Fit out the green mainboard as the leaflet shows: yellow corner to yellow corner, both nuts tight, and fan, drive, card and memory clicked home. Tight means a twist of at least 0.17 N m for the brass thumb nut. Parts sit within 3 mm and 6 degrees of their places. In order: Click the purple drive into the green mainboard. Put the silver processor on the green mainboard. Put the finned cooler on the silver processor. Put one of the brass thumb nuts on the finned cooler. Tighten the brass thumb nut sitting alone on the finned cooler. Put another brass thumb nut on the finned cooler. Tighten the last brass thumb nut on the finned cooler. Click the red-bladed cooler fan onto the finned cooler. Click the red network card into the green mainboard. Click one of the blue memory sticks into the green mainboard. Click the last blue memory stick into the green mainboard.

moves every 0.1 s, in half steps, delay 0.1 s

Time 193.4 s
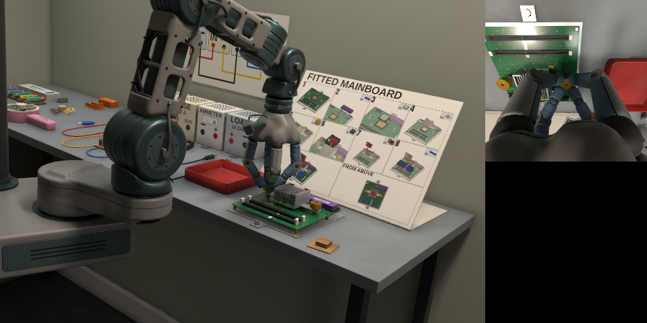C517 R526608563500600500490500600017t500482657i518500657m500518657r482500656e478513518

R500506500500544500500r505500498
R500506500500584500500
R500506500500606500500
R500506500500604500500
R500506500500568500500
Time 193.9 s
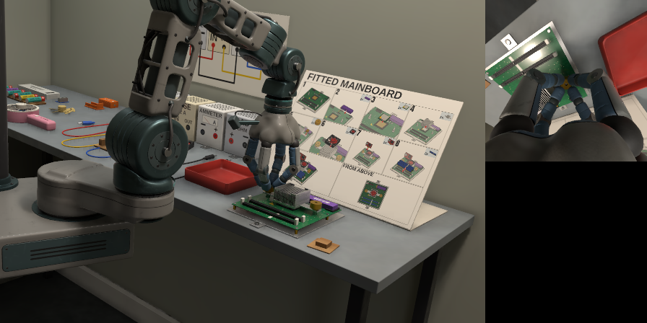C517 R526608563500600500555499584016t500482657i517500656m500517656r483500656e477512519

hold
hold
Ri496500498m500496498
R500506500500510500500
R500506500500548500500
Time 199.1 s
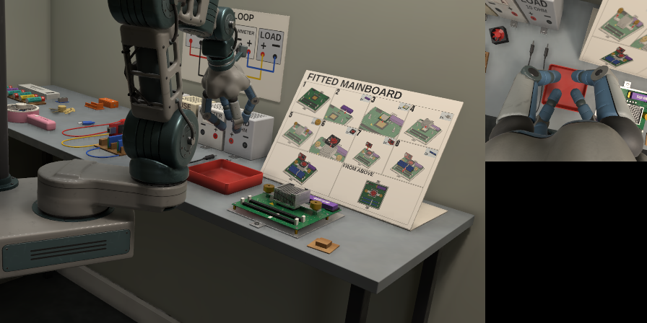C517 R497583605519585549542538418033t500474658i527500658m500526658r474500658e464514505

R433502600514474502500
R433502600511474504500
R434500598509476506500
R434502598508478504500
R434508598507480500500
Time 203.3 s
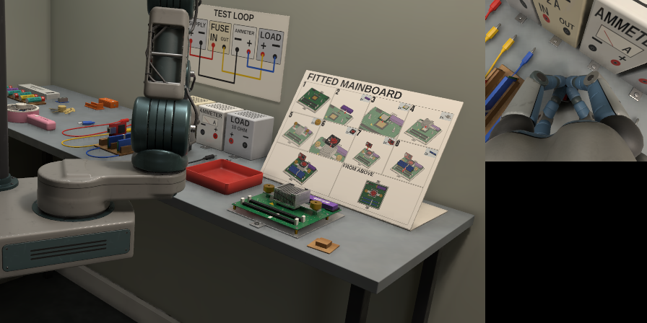C517 R467612654503579561567543440007t500487657i512500656m500513656r488500656e467513559

R501456502478486491500t500479501i525500502m500524502r475500502
R503460500463474485500t500475500i527500501m500527501r473500501
R503466500456466486500t500482500r480500500
R503470500455464487500
R504472499454462490500m500504500
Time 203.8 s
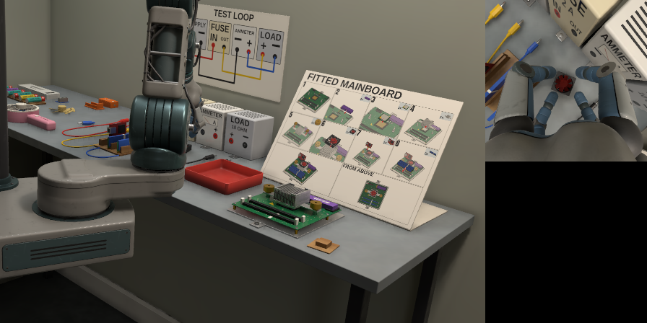C517 R467602653502594535584518448061t500460657i539500658m500540657r461500658e466513563

R504472499454462492500
R505468496456462496500
R504468495459464499500
R502480496472478499500
R502494499
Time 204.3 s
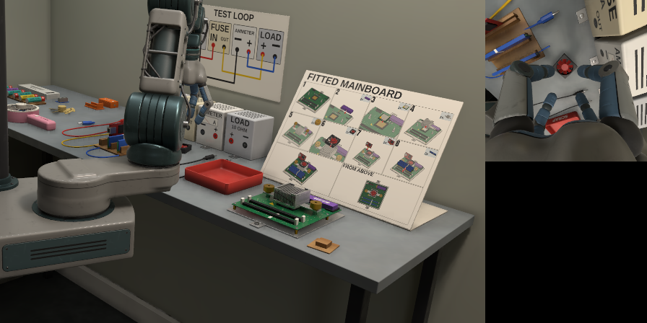C517 R468595651500600500596500473062t500459657i541500657m500541657r459500657e465517579

hold
hold
R493526510
R489554519
R491566514
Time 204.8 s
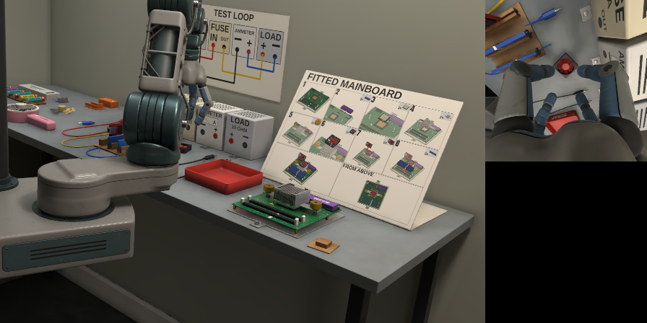C517 R467600653500600499596500473063t500459657i541500657m500541657r459500657e464519583

R498564504500502500500
R502554499
R500546500
R498534501
R499526498
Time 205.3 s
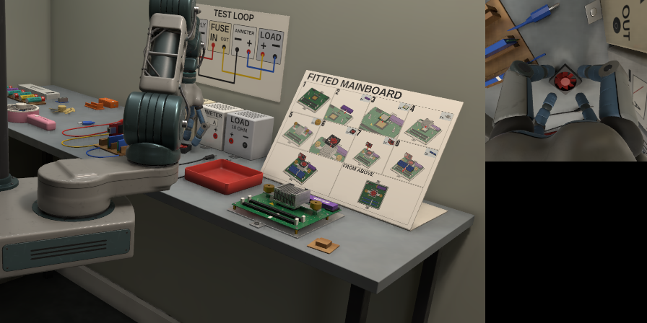C517 R467614653500600499596500472063t500459657i541500657m500541657r459500657e464522587

R502514499
R500506500
hold
hold
R499500498503498500500t500505500i495500500m500495500r505500500
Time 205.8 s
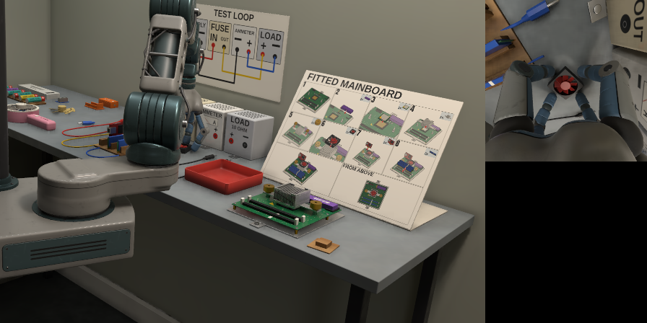C517 R467616653500600499596500472063t500459657i541500657m500541657r459500657e464522587

hold
Rt500505500i495500500m500495500r505500500
Rt500505500i495500500m500495500r505500500
Rt500505500i495500500m500495500r505500500
Rt500505500i495500500m500495500r505500500
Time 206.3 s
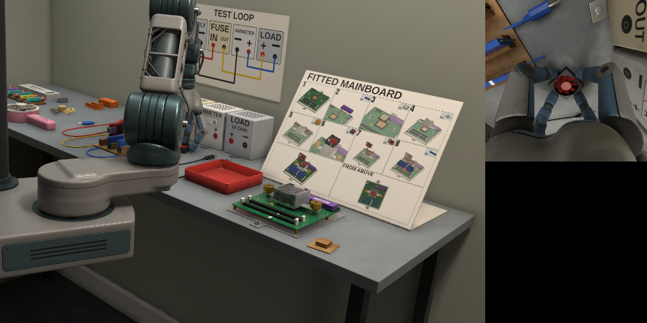C517 R467616653500600501596500473048t500467657i534500657m500534657r466500658e464522587

Rt500501500i495500500m500499500r502500500
Rt500504499i493500498m500493498r507500498
R500496500t500512495i482500492m500481492r519500492
R500472500t500519491i472500486m500471486r529500486
R500442497504500499500t500520491i471500485m500470485r530500485
R501412494516502501500
R506396488530506500500t500518492
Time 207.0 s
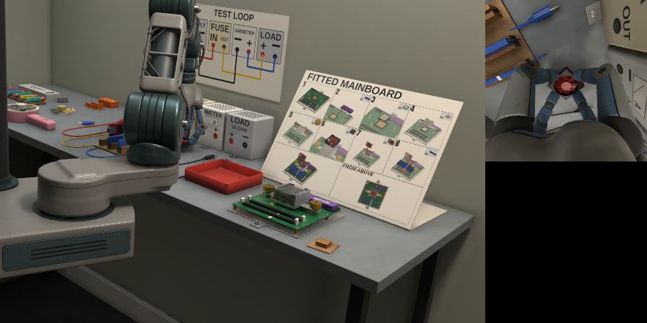C517 R467605653500600506596501473043t500469657i531500657m500532657r468500657e464518580

R522394466542508498500
R536404442549508498500
R555432417552510498500
R566462402550510497500
R568484395542512493500e509502327
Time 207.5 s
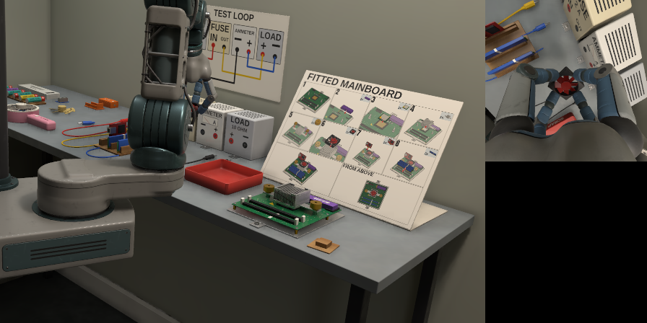C517 R476585640504590543594511468043t500469657i531500657m500532657r468500657e468510537

R570496394530514490500
R571502395514514489500
R572502397501516489500
R571500398494516489500
R571500398491516492500
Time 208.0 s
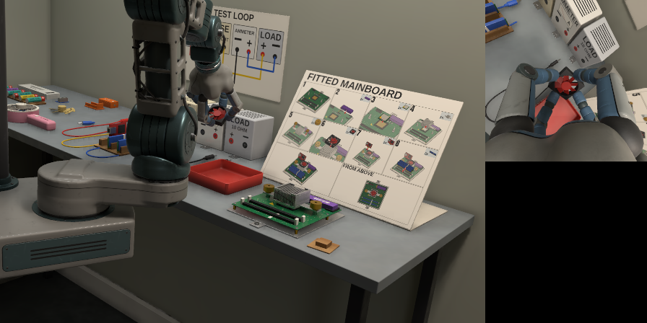C517 R495584613519580557590509458043t500469657i531500657m500532657r468500657e465514506

R572500400487518493500
R573500398482518496500
R573500398474516502500
R575498400466516508500
R574498403461514518500
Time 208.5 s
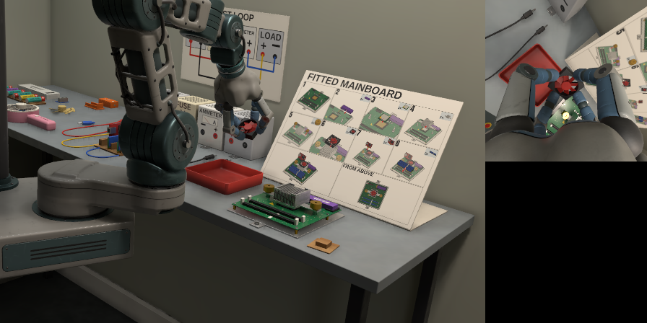C517 R515584585528587541583499445043t500469657i531500657m500532657r468500657e457514501

R575500404458512524500
R579508402459510529500
R575520407463510534500
R560538424472508529500
R544552446481506522500
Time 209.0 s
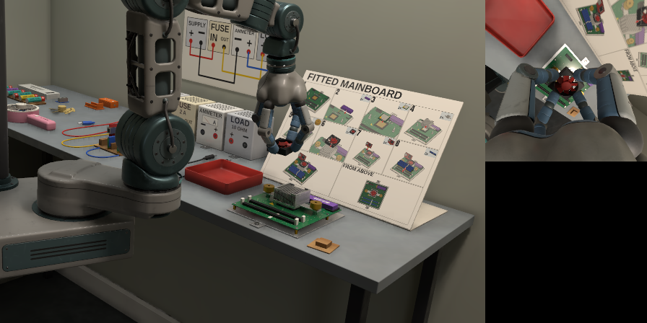C517 R534586559508599507578499438043t500469657i531500657m500532657r468500657e471510516

R522556470489504511500
R508554491e526506505
R500546500e514504499
R500532500
R501518502
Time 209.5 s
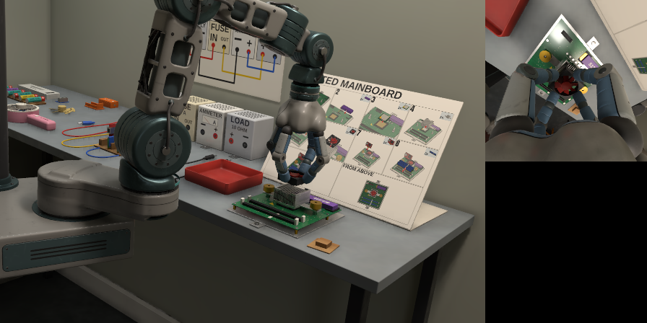C517 R538600553500600500577500436043t500469657i531500657m500532657r468500657e479512519

hold
hold
hold
R500500500497498500500
R500502500494496499500
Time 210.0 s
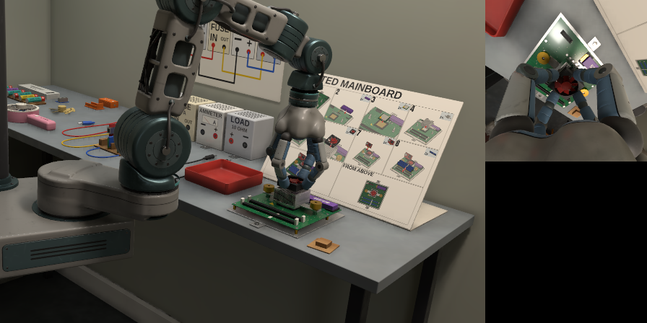C517 R538601554501600500577500436043t500469657i531500657m500532657r468500657e479512519

R498504501
R498506501
R500508500
R500508500
R500506500
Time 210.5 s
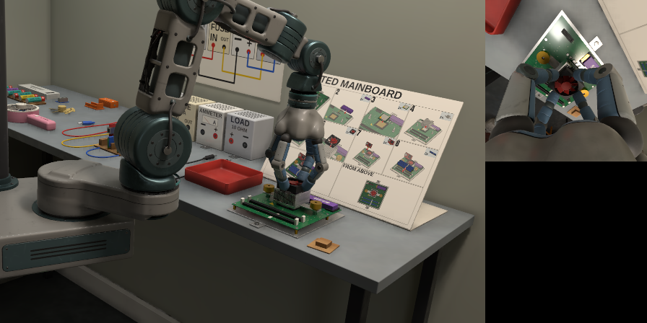C517 R538603554501600498578498438043t500469656i531500657m500532657r468500657e480512520

R500504500
R500504503
R499504506
R499504508
R500504510
R500502510
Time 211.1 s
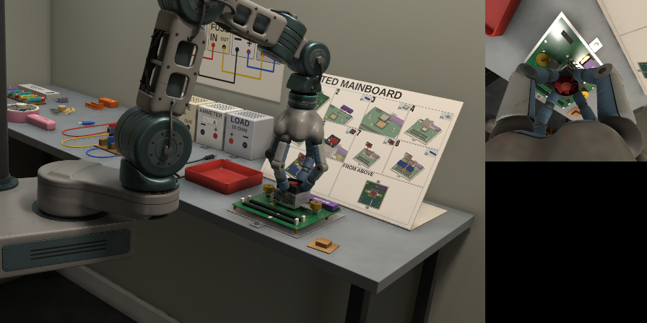C517 R538603554501600498578498437043t500469656i531500657m500532657r468500657e480512520

R499500511
R499500508504498499500
R498502507507498500500
R498504504
R498504501t500517493i472501486m499470486
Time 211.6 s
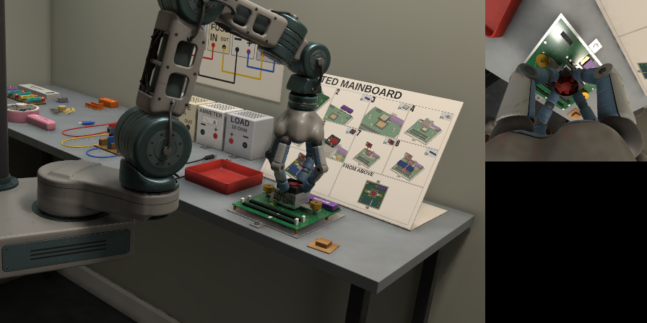C517 R538603554501600500578499437043t500470656i531500657m500532657r468500657e480512520

R500504500i472501486m499470486
Ri472501486m499470486
Ri472501486m499470486
R498504501i472501486m499470486
Rt500521490i466501481m499465481r535501481
Rt500529484i456501470m499455470r545501470
R500506500t500530484i455501469m499453469r547501469
R500510500i454501468m499453468r547501468
R500514500m499453468r547501468
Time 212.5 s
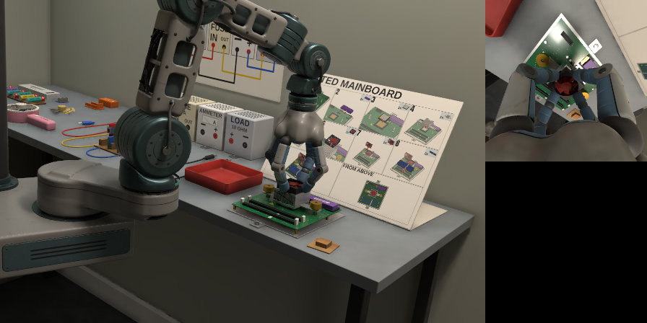C517 R538604554501600500578499438042t500470656i530500657m500532657r469500657e480512519

R500518500i455501469m499453468r547501468
R500522500i455501469m499453469
R500528500t500531483m500454469r546500469
R500532500
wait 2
R500522500
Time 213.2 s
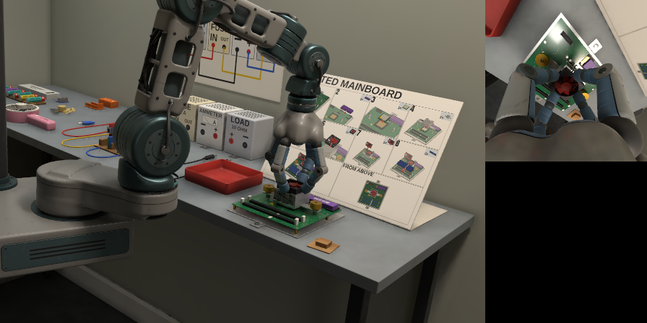C517 R538604554502600501578499438042t500470656i530500656m500532657r469500656e480512519

R500514500
R500506500
R500500500
R500498500
hold
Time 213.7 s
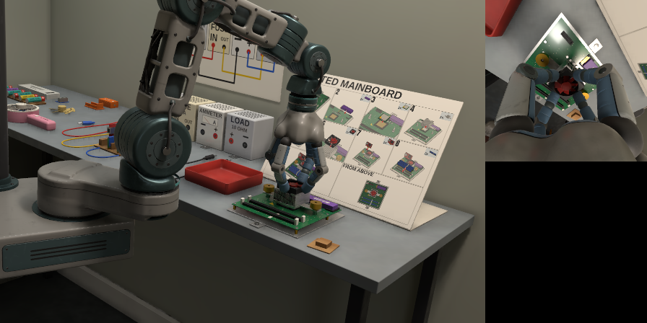C517 R538604554501600500578499438043t500470656i531500657m500532657r468500657e479512519

hold
Rt500526487i460500476m500459476r541500476
Rt500521490i467500482m500467482r533500482
Rt500515494i475500489m500475489r525500489
R498496501t500510497i484500494m500483494r517500494
R498494501t500507498i489500496m500488496r512500496
R498494501t500505499i491500497m500490497r510500497
Rt500504499i493500497m500492497r508500497
R500494500t500503499i494500498m500493498r507500498
Ri495500498m500494498r506500498
Rt500503499i496500498m500495498r505500498
Rt500502500i497500499m500497499r504500499
R500498500t500501500i499500500m500499500r501500500
R500500500t500499500i501500500m500501500r499500500
Rt500497500i503500500m500503500r497500500
Rt500495500i505500500m500505500r495500500
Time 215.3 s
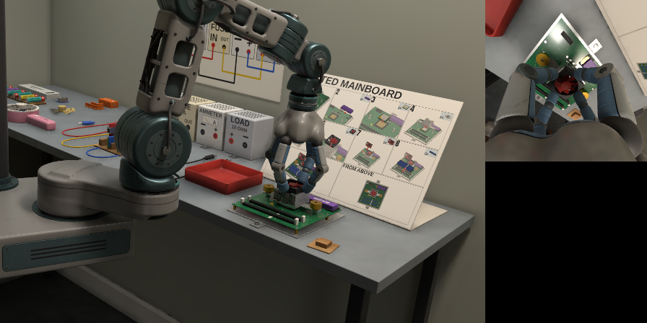C517 R538603554501600501578500438049t500466658i534500658m500535658r465500658e479512519

hold
Rm500502500
R500494500
R500466500502498499500t500499500i501500500
R495434504504494495500
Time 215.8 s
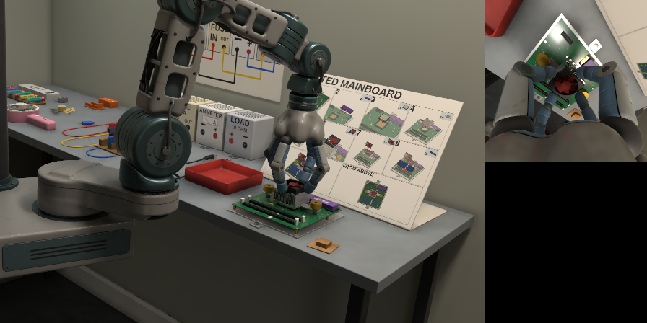C517 R538602554501600501578500438057t500462658i538500658m500538658r461500658e478512519

R472418519511482484500
R446420541518470474500
R423444561521462469500
R410472574521458469500
R407492579518454474500
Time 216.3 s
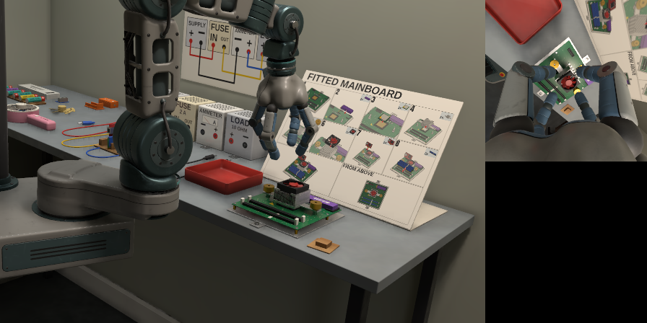C517 R526584564519597516590489457058t500462658i538500658m500538658r461500658e458512504

R405498580514450479500
R406500582507446487500e519512465
R408500581501444492500
R408500581495442494500
R406500582492440496500
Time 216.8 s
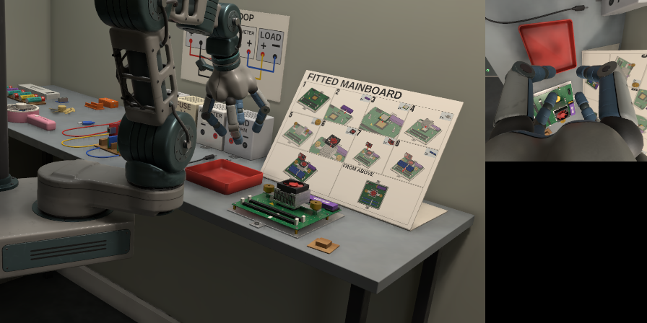C517 R501584586521592534597477502058t500462658i538500658m500538658r461500658e463515498

R406500582494438495500
R408500581498436491500
R408500581504436489500
R406500582507438490500
R408500581513440487500
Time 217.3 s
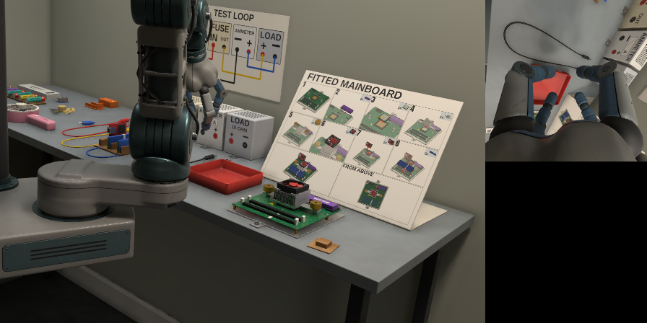C517 R476584608508591540578469554058t500462658i538500658m500538658r461500658e471513512

R408502581516440488500
R408500581511442489500
R408500581504444489500
R409500582487448487500
R412498583472452486500
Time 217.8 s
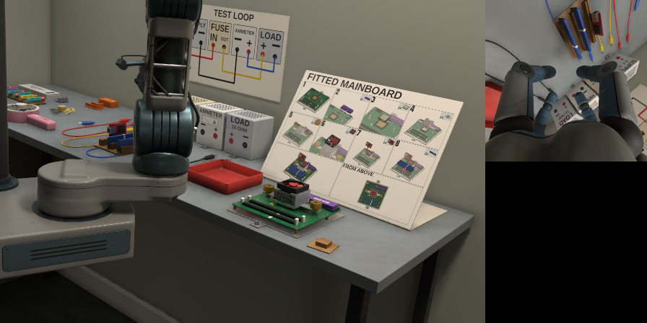C517 R451584629494588546537459583058t500462658i538500658m500538658r461500658e469511534

R412500585461456485500
R410502584457458483500
R416506577459464483500
R427512566466472486500
R450524546477478490500
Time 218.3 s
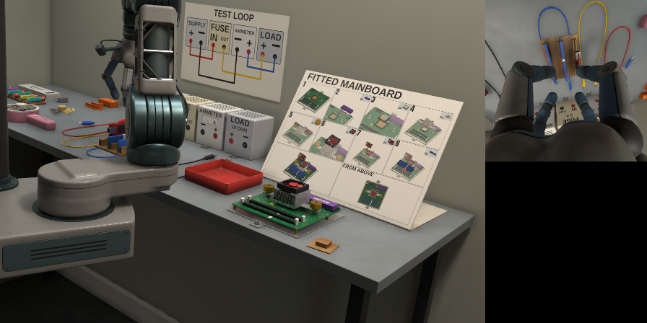C517 R428585649496599510497490599058t500462658i538500658m500538658r461500658e451515578

R471532525486486495500
R490524510493494498500
hold
R500500500
hold
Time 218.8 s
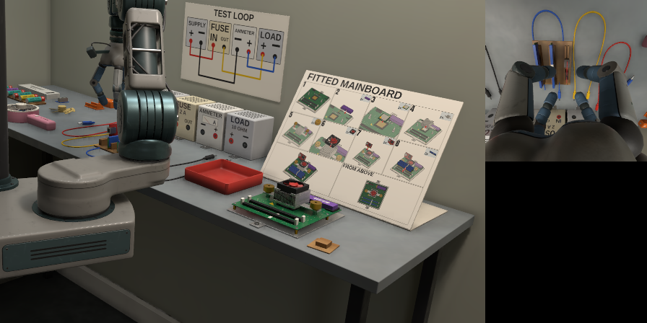C517 R422590654500600499488501599058t500462658i538500658m500538658r461500658e447519586

hold
hold
R498530501500502500500t500511500i489500500m500494500r511500500
R497562502500504500500
R498570501500504500500t500506500i494500500m500494500r507500500
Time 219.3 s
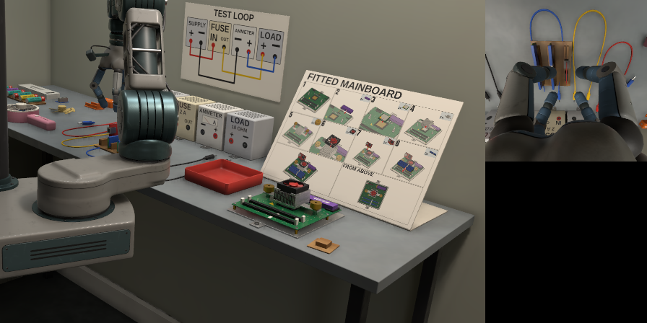C517 R422596654500600500489500599047t500469658i532500658m500535658r468500658e446519587

R500558500t500503500i496500500m500494500r505500500
R499544498i498500499m500498499r502500499
R500534500t500507498i491500497m500492497r510500497
R502518499t500501500i499500500m500497500r501500500
hold
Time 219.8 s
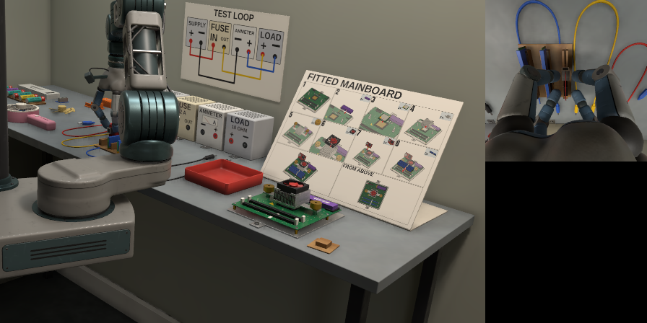C517 R422607654500600500490500600034t500474657i525500657m500527657r475500657e446521589

Ri503500501r497500501
Rt500499500
R500500500t500505500i495500500m500495500r505500500
Ri495500500
R500502500t500505500m500494500r505500500
Rt500505500i495500500m500495500r505500500
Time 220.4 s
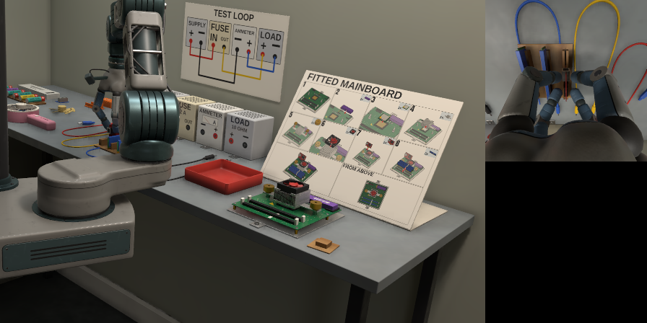C517 R422607654500600500490500600027t500477658i523500657m500523658r477500658e446521589

Rt500505500i495500500m500495500r505500500
Rt500501500i501500500m500495500r505500500
R500500500i501500500m500495500r506500500
Rt500499499m500494500r506500500
Rt500502499i499500499m500499499r501500499
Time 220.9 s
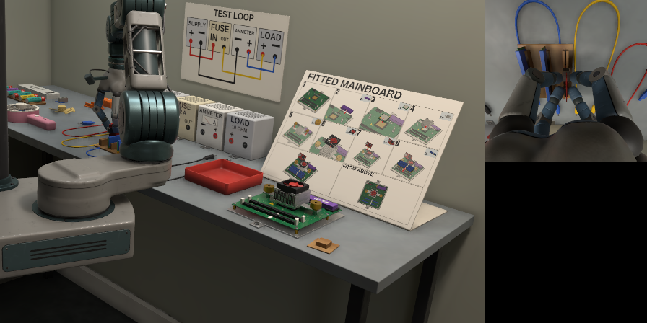C517 R422607654500600500490500600020t500478658i523500658m500518658r483500658e446521589

R500496500t500506498i492500497m500494497r505500497
R500480500t500510496i487500494m500488493r511500493
R502460499503500500500t500511495i484500492m500484491r516500491
R506438495510506503500i485500493r515500492
R516426485516512505500r514500493
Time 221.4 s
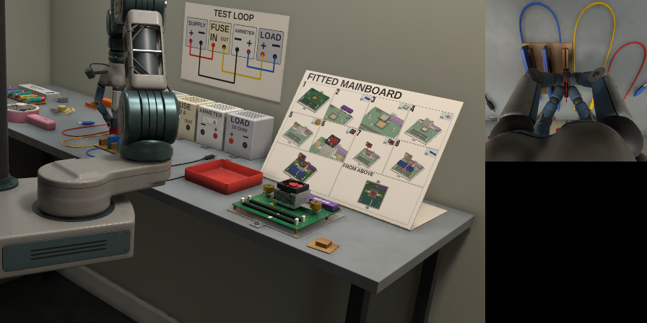C517 R422600654499600503492497600016t500481657i520500657m500516657r485500657e447519586

R546430465529518511500m500486493
R575444443538524516500
R595466427545528519500
R597486423548530516500
R597498423545534513500
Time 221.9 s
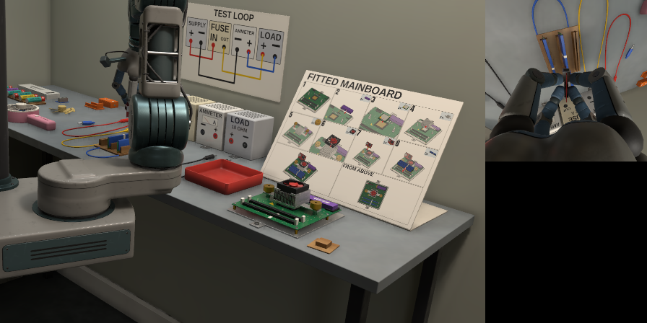C517 R441588641491592538516463592016t500481657i520500657m500516657r485500657e465511548

R600500423540536512500
R601502425522538509500
R600502426505540506500
R598500430492542506500
R599500429488542507500e493498448
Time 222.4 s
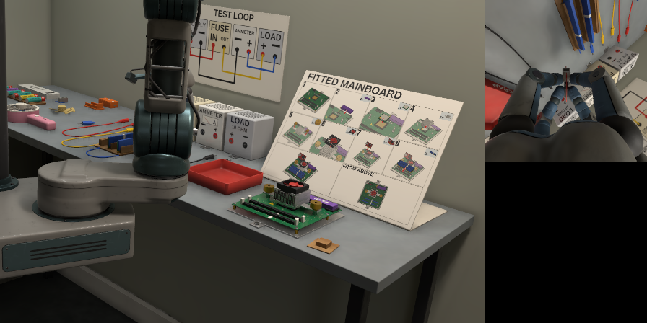C517 R468587622502583555549451572016t500481657i520500657m500516657r485500657e471512517

R599500429489542506500
R599500429494544505500
R598500430498544504500
R598502430501544502500
R599500429500542503500
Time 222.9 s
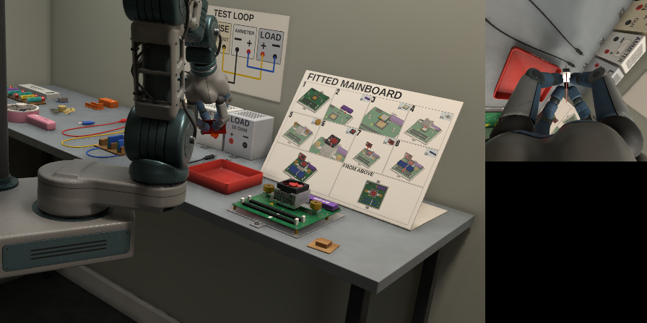C517 R495587603518586548575456549016t500481657i520500657m500516657r485500657e466513504

R599500429495540506500
R600500431486538511500
R602500432477538515500
R601504435470536523500
R597510439466532528500
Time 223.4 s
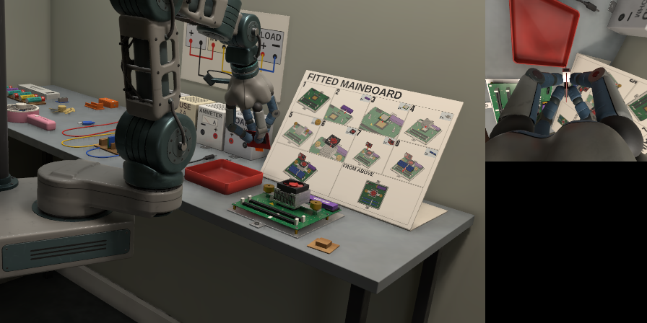C517 R521588584520594527593473525016t500481657i520500657m500516657r485500657e465511511

R584522446469526526500
R567534459476520521500
R539542475482514516500
R517546492489510511500
R503542500493508508500
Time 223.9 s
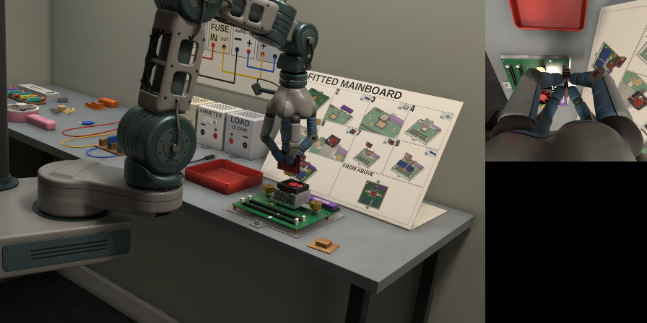C517 R536597574504600505599495512016t500481657i520500657m500516657r485500657e480512525

R500532500495504504500
R500518500
hold
R498498501500500500500
R500498500
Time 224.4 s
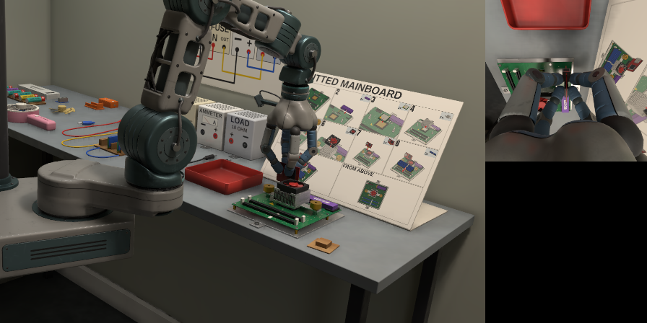C517 R535601574503600503599497510016t500481657i520500657m500516657r485500657e482512528

hold
R500500500499500498500t500512495i483499492m500483491r517499491
R498504504492500493500t500518491i474499486m500474484r525500484
R495508506487500490500t500519490i473499484m500472482r527500482
R495510506490500493500
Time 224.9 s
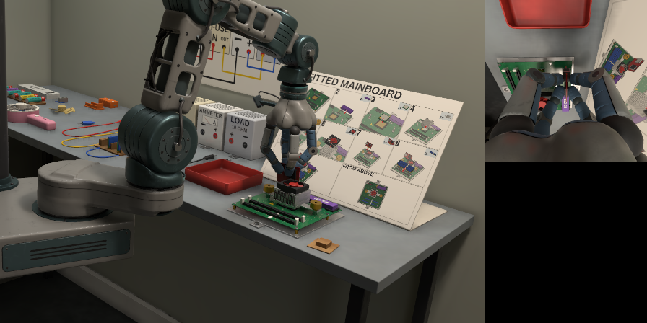C517 R535602574506600498599494510014t500482657i520500657m500515657r486500656e481512530

R498510501495500496500
R498506501
R497504502
R495504504
R495504504
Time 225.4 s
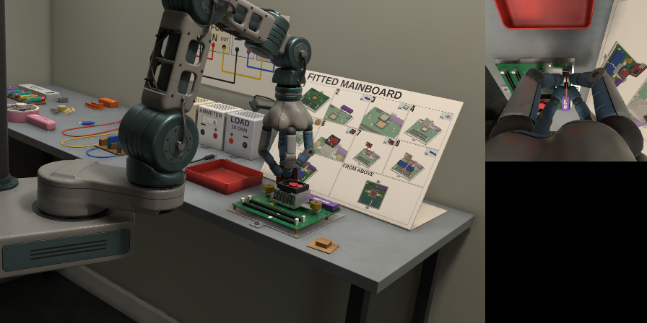C517 R535603575508600496599492510014t500482657i520500656m500515656r486500656e481512531

hold
R497506502
R500506500504500505500
R503508498507500510500
R506508495510500513500
